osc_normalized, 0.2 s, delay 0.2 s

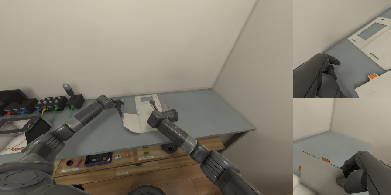R 551 -10 925, 51 1 -86, 49 -83 28, 0, tips 16 41 124, 21 54 126, 3 51 125, -12 47 121, -28 49 109. L 548 364 883, 10 -19 -98, -96 -28 -4, 72, tips 15 12 123, 15 -105 124, 6 -44 74, -10 -40 66, -21 -39 59. Base. Camera 75 25 1465, 74 21 -64, 27 -96 0

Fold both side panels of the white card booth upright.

[0.001, -0.003, -0.001, -0.004, -0.005, 0.001, 1.00, 0.000, 0.000, 0.000, 0.000, 0.000, 0.000, 0.000, 0.000, 0.000, 0.000, 0.000, 0.000, 0.000, 0.000, 0.000, 0.000, 0.000, 0.000, 0.000, 0.000, 0.000, -0.49, 0.000, 0.000, 0.000, 0.000, 0.000, 0.000, 0.000, 0.000, 0.000, 0.000, 0.000, 0.000, 0.000, 0.000, 0.000, 0.000, 0.000, 0.000]
